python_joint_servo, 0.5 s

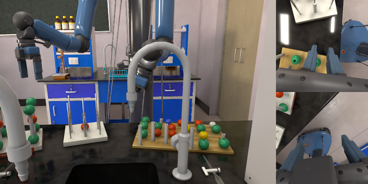R joints 5 11 103 0 -113 1, 487 -250 1002, 0 0 -100, -10 -99 0, 94. L joints 9 -8 103 20 -92 100, 410 192 903, 11 -33 -94, -95 -32 0, 26. Torso joints 820. Base. Camera 1067 521 1135, -88 -40 -24, -41 91 -1
right.servo_j([0.086, 0.184, 1.794, 0.002, -1.979, 0.016])
right.gripper.move(0.094)
left.servo_j([0.165, -0.131, 1.797, 0.354, -1.604, 1.754])
left.gripper.move(0.026)
torso.move(0.820)
base.move(0.000, 0.000, 0.000)

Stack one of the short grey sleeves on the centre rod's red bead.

right.servo_j([0.086, 0.184, 1.793, 0.002, -1.979, 0.016])
left.servo_j([0.541, -0.222, 1.759, 0.372, -1.615, 1.356])
